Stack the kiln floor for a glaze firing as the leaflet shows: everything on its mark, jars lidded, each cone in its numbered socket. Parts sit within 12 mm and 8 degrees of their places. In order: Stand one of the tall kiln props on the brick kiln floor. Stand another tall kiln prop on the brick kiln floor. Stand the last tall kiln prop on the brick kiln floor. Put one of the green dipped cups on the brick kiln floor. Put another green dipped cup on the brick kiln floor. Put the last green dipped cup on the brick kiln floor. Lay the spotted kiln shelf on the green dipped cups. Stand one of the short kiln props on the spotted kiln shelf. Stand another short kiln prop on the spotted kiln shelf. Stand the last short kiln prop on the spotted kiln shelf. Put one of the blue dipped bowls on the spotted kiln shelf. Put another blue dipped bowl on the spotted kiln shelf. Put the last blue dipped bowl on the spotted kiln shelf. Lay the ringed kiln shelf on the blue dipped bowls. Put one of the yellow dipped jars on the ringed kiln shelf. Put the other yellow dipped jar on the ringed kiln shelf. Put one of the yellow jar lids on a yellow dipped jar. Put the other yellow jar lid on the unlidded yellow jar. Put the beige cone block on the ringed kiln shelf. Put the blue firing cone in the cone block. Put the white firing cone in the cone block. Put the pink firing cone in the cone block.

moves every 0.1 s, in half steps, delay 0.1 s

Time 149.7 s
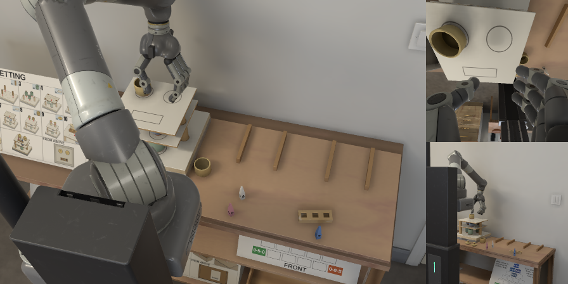C551 R447760506489594468594499466066t500454676i530543678m500543678r470543678e416640456

R526512472498536501500
R526512472498536501500
R526510472498536501500
R526510472498536501500
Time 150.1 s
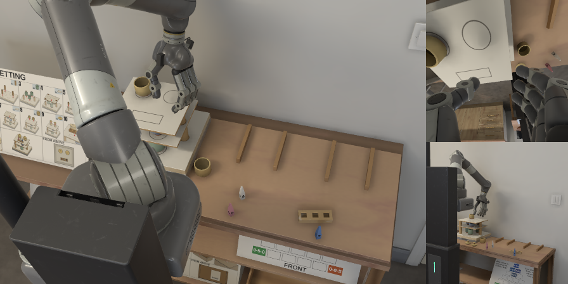C551 R453763500480593471581499441066t500454676i530543678m500543678r470543678e419640457

R526512472498534501500
R526512472498534501500
R526512472498536501500
R528512471500536503500
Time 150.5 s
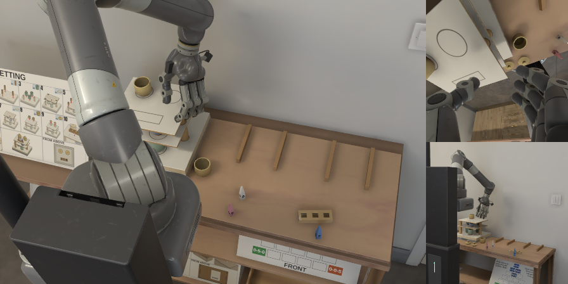C551 R459765494471593476561499421066t500454676i530543678m500543678r470543678e422639458

R528514471500536503500
R526516472500536503500
R525520470498536501500e510510510
R525522470498536501500e511512511
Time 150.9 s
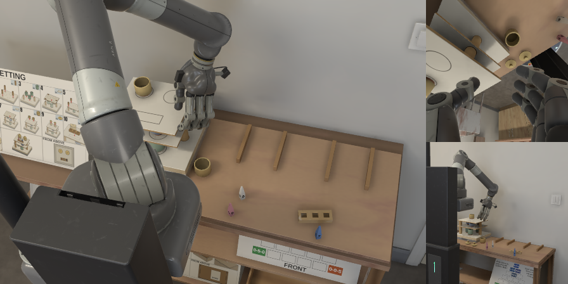C551 R465769488464592485537499407066t500454676i530543678m500543678r470543678e426640460

R526526472501534502500e517512512
R526532472501534502500
R525542470500534503500
R520566477501530502500
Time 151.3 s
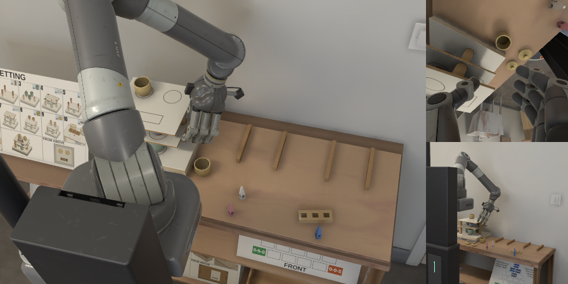C551 R470777482460591495511500401066t500454676i530543678m500543678r470543678e431644463

R515586483500522500500
R508588491500510500500
R503580498
R500566500e503556520
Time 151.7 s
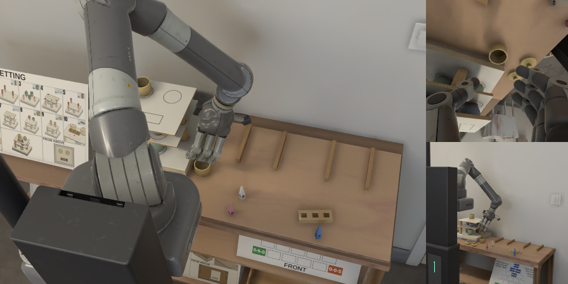C551 R472795479459591499501500400066t500454676i530543678m500543678r470543678e436658471

R500548500
R499526498
hold
hold
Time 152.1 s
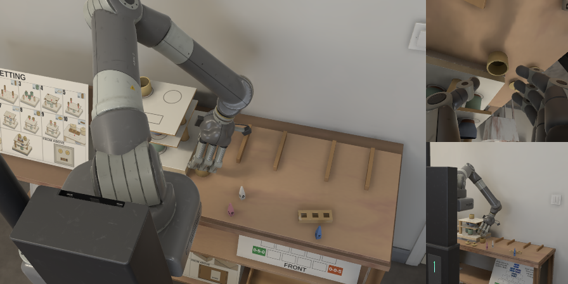C551 R472802479459591499501500400066t500454676i530543678m500544678r470543678e436664472

hold
R498520501
R498542501
R500550500
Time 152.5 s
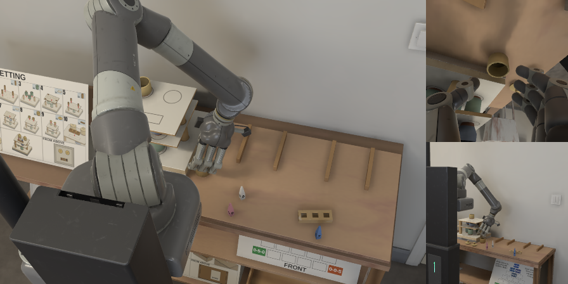C551 R472807479459591499501500400066t500454676i530543678m500544678r470543678e437668473

R500548500
R502538499
R500526500
R500514500
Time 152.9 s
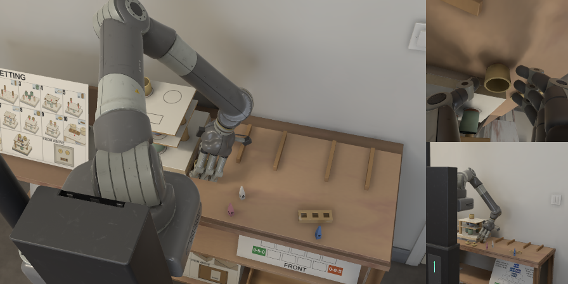C551 R472815480459591499501500400066t500454676i530543678m500543678r470543678e439675475

hold
hold
Rt500504500i500496500m500496500r500496500
Rt500512500i500488500m500488500r500488500
Rt500512500i500488500m500488500r500488500
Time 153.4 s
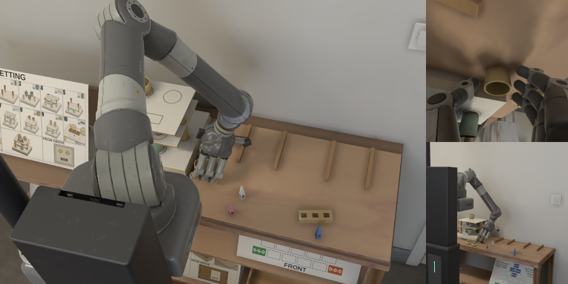C551 R472816480459591500501500400063t500456676i530542678m500542678r470542678e439676475

Rt500502500i500499500m500499500r500499500
Rt500506498i500498499m500497499r500498499
Rt500502500i500499500r500499500
Rt500507498i500495499m500494499r500495499
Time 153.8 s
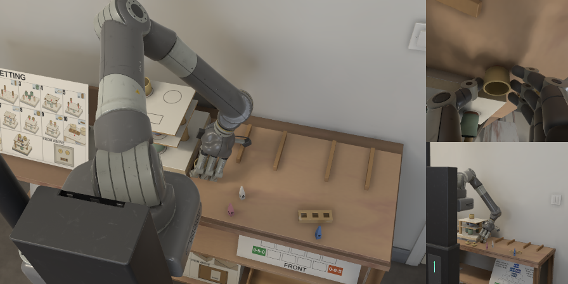C551 R472816480459591500501500400048t500464676i530535678m500535678r470535678e439676475

Rt500510498i500494499m500493499r500494499
R500496500t500512497i500494499m500493499r500494499
R500478500m500492499
R500456500i500497500m500490498r500497500
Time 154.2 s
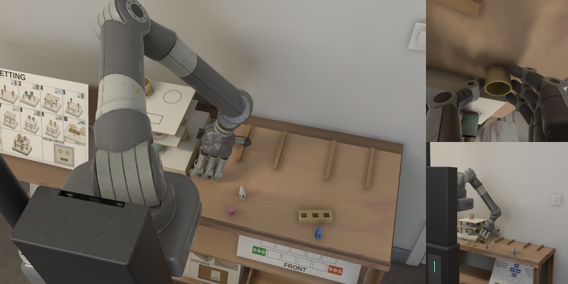C551 R472815480459591500501500400044t500468675i530529677m500535678r470528677e438674475

R500434500i500497500m500487497r500497500e483448488
R500418500e481436482
R500404500t500508499e483422475
R500396500t500506499m500490498e485416468
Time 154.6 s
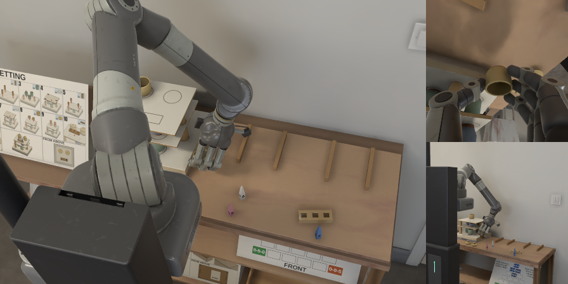C551 R472799480460591500501501400043t500469675i530526677m500535679r470525677e435659471

R498390501498500501500t500505499i500501500r500501500e483414462
R495392509t500504499i500502500m500491498r500502500
R481406535t500503500m500492499r500503501
R470424562t500502500i500502501
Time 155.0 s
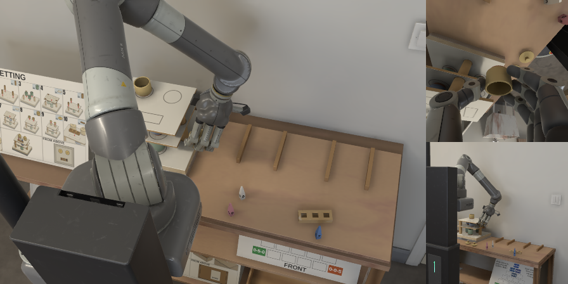C551 R471775481460592500500501400044t500468675i530527677m500535679r470526677e430642462

R460446582m500491499
R456464593t500504499m500492498
R454478597t500503499m500493499
R453486595i500501500m500494499r500501500
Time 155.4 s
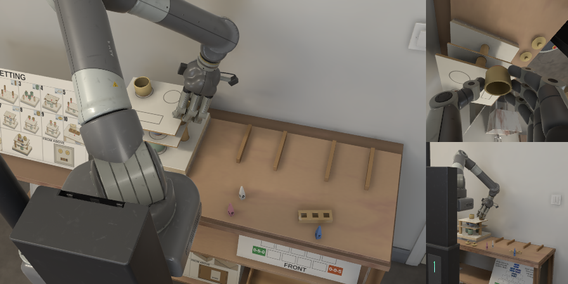C551 R462765500460592499501500400044t500467676i530528678m500534679r470528678e423641459

R455492586t500502499
R463498572
R475504552t500504499m500493498e489526511
R484508535t500507498i500499499m500492498r500499499
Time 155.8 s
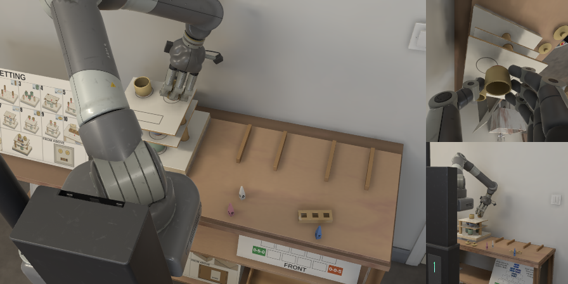C551 R453763517459591499501499400045t500466676i530529678m500534679r470529678e420647462

R492506519t500508498i500498499m500492498r500498499
Rt500509498i500497499m500492498
Rt500510498m500491498r500498500
Rm500490498
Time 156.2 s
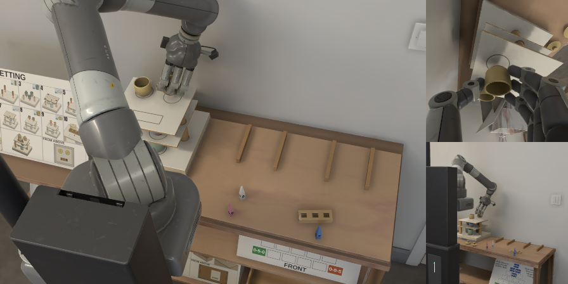C551 R451764521459591499501500400044t500467676i530527677m500534679r470527677e420648462

R500502500t500507498m500490498
R500512500499500498500t500505499m500491498r500501500
R500522500495500496500t500504499i500501500m500492498
R498524501t500503500i500502501r500502501
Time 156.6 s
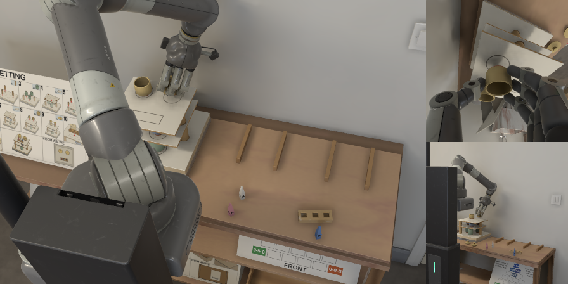C551 R451766520460592499501499400044t500468676i530526677m500535679r470526677e420650463

R500524500497500500500t500502500
R501518502m500493499
R500514500t500502499m500495499
Rt500501500m500498500
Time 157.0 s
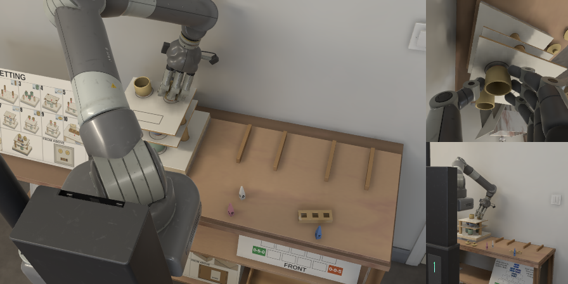C551 R451771521460592497501497400044t500467676i530528678m500535679r470528678e420653465

Rt500499500m500501500
Rt500498500i500502500m500503500r500502500
Rt500497500i500504500m500504500r500504500
Rt500496500i500505500m500505500r500505500
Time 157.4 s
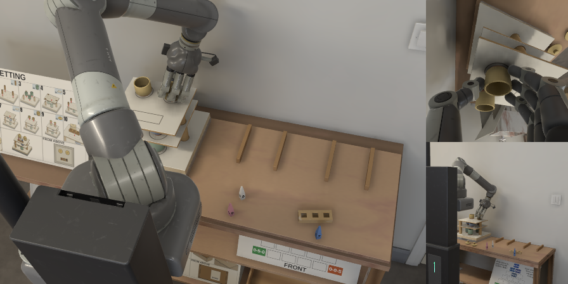C551 R451772521461592497501497400049t500465676i530530678m500537679r470529678e420653465

Rt500491500i500511500m500508500r500511500
Rm500504500r500510500
Ri500508500m500501500
hold
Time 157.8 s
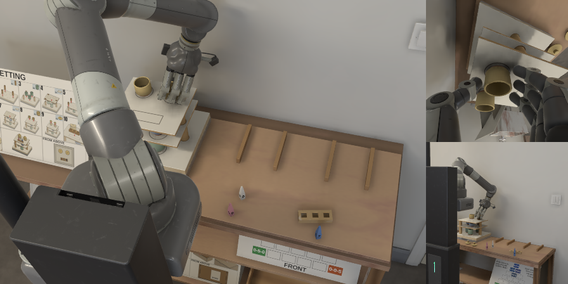C551 R451772521461592497501497400062t500457676i530540678m500543679r470540678e420653465

R500498500
R500484500r500501500
R500468500m500500499
R502454499
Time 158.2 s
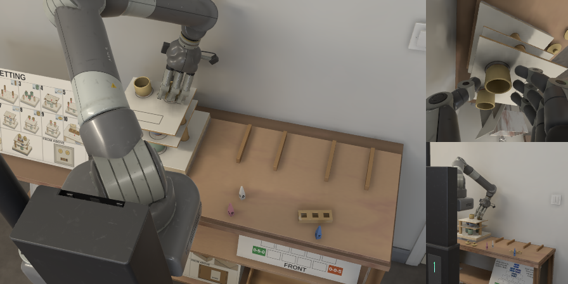C551 R451768521460592497501497400062t500456676i530541678m500542679r470541678e420651464

R500446497
R502452493500498500500
R501464489
R501482492
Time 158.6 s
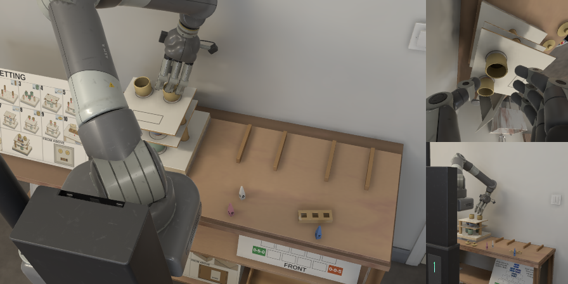C551 R451758519461592497502497400062t500456676i530541678m500542678r470541678e420644460

R502494499500498500500
hold
hold
Rr500501500
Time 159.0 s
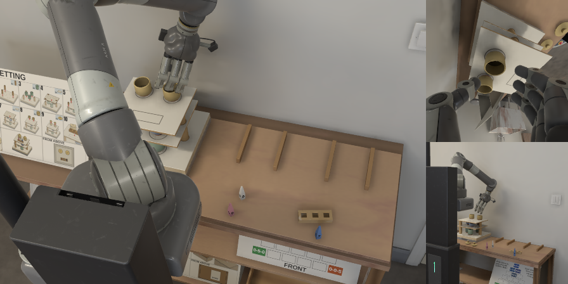C551 R452757519461592497502497400062t500456676i530541678m500542678r470541678e420643460

Rt500493502i500513503m500507502r500511502
Rt500477504i500535502m500523504r500535502
Rt500461502i500559493m500538502r500563491
Rt500458498i500560484m500538499r500566481
Rt500472497i500542484m500528496r500547479
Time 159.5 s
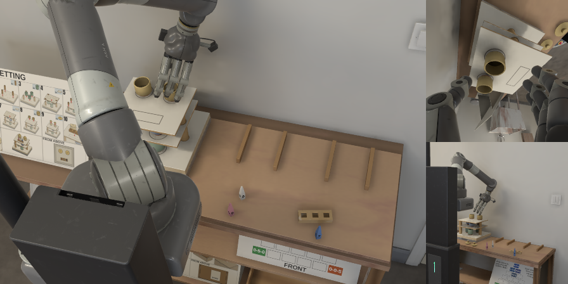C551 R452757519461592497502497400129t500424680i530596675m500577681r470599674e420643460

Ri500523487r500523486
Rt500491497i500514489r500511491
Rt500496498i500509492
R500498497t500501499i500507494m500496500
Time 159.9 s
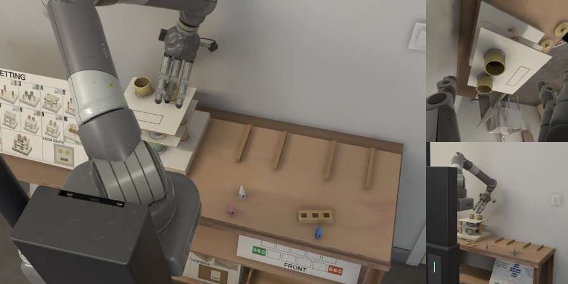C551 R452757519461592497502497400152t500408676i530621660m500590678r470622659e420643460

R502490483500496500500t500511500m500488500
R504484466500492500500t500511500m500488500
R507486444500488500500t500510499m500489499e495472481
R511496426500484500500t500508499m500489499e498470478
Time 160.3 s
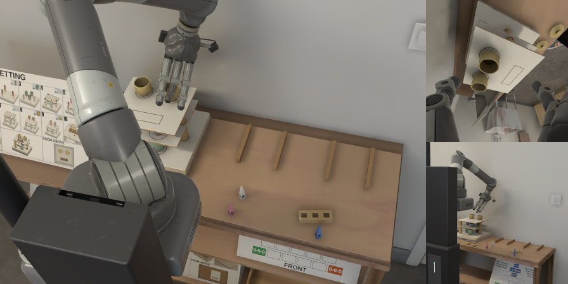C551 R453755512461592495508498400134t500419676i530625656m500577678r470620661e419639457

R512508412501480502500t500507500m500489500e502470480
R513518403500478503500t500507500m500488500e505474484
R515526399498478501500t500507499m500487500
R514530401500478500500t500507499m500488500
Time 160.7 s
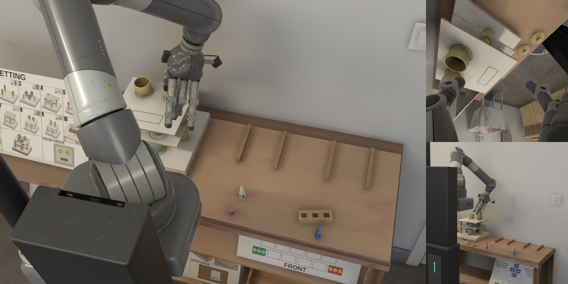C551 R456758491461592490524499403112t500428676i530625656m500562678r470620661e421633453

R514532401500478500500t500508499m500488500
R514534401498478501500t500508500m500488500
R513540403498478501500t500509500m500488500
R513546409500478500500t500510500m500488500
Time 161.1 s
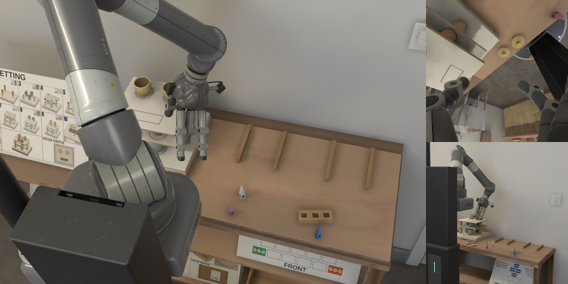C551 R459766469462591484540500408089t500436676i530625656m500548678r470620661e424631452

R510560419499482498500t500510500m500488500
R510574431499486498500t500510500m500488500
R507588457499490498500t500510500m500488500
R504596479t500512500m500489500e509582551
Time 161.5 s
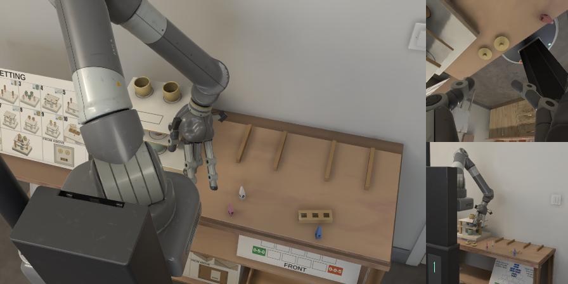C551 R461783454465591480550500413064t500447676i530625657m500534678r470620661e428640460

R502592493500498500500t500512500m500495500e508584547
R500582500t500512500m500496500
R501566502t500512500
R500548500t500512500
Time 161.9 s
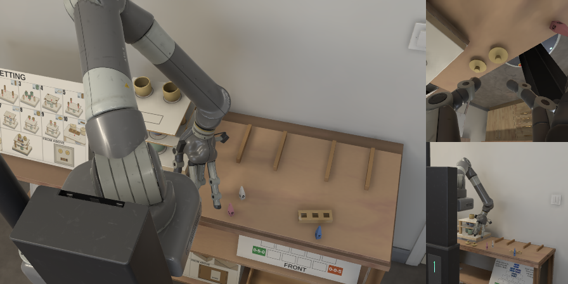C551 R461801453464591479551500414044t500460676i530625657m500528678r470620661e430657469

R500524500t500504500
R500508500t500502499i500498502m500494498r500504497
Rt500503500i500499500m500500501r500505496
Rt500505500m500501500
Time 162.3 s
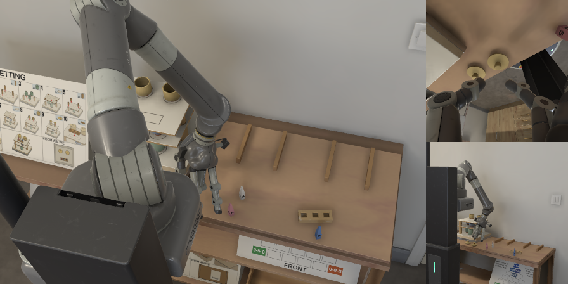C551 R461805453465591479551500414035t500466675i530624658m500524677r470623659e431659470

R500502500i500501499m500503501
R500518500t500501500m500499499
R500536500t500504499i500498502m500492498r500499501
R500544500t500501500i500500501m500501500r500502498
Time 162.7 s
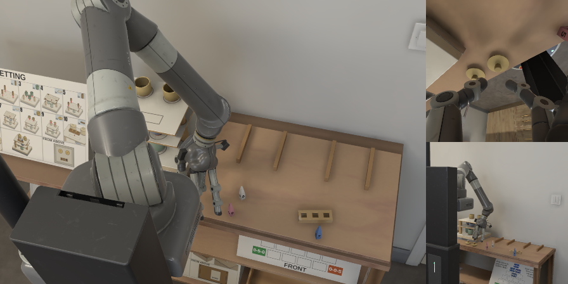C551 R461809453465591479551500414032t500469676i530625657m500525677r470623658e432663471

R501542502r500502498
R500534500r500502498
R500524500r500502498
R500512500
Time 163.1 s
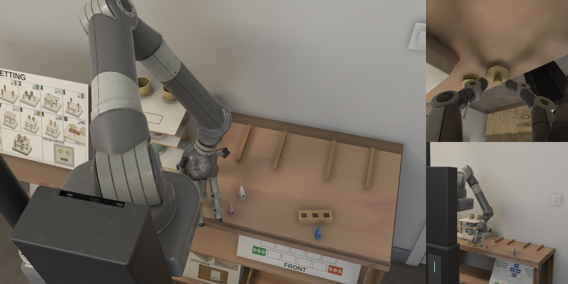C551 R461816453464591479551500414033t500470676i530625657m500527678r470623659e433670473

Rr500503497
hold
Rt500508500m500492500r500502498
Rt500511500m500489500
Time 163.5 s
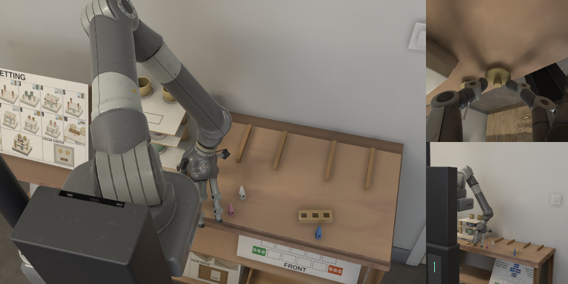C551 R461817453465591479551500414032t500471676i530625657m500527678r470622659e433670473

Rt500511500m500488500
Rt500501500m500498499
Rt500505498i500497503m500492497r500501499
Rt500508497i500493506m500487495r500497502
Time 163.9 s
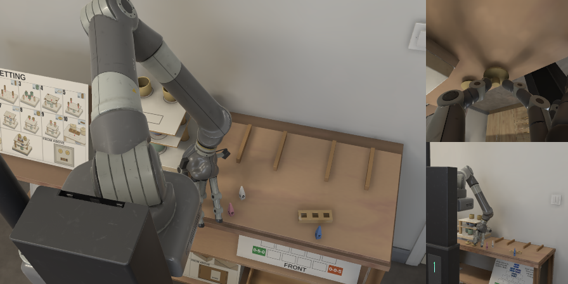C551 R461817453465591479551500414017t500478676i530624657m500519677r470621660e433670473

Rt500509497i500493506m500486495r500493506
Rt500509497i500492506r500492506
R502492499t500509497i500492506r500494504
R500472500t500508498i500492506m500491497r500495503
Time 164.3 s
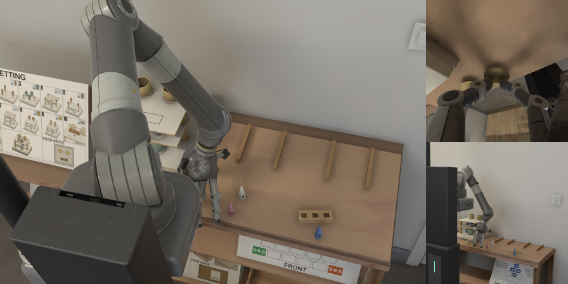C551 R461816453465591480551500414012t500480675i530615665m500515676r470612668e433669473

R500448500t500504499i500492505m500495499r500494504
R500430500t500503499i500492505m500497499r500494504
R500414500i500493504m500496499r500495503e481428472
R500402500t500504499i500492504m500494498r500498501
